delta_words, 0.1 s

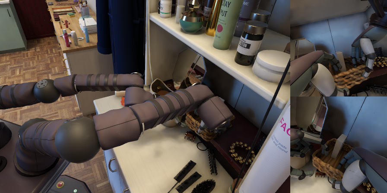R 235 600 549, -18 96 23, 77 0 63, 11, tips 15 22 139, 15 62 140, 7 35 79, -9 32 70, -22 32 62. L 193 595 609, 65 74 -16, -71 52 -47, 59, tips 15 -5 140, 24 -79 141, 7 -80 141, -9 -32 70, -22 -32 62. Camera 724, 1 62 78, 100 -1 0

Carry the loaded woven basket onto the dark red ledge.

R right 0 close 1t500500500i500500500m500500500r500499501l500500500 L left 3 up 27 near 2 tipaway 2 tipright 1 open 26t500513500i500488499m500489500r500500500l500500499
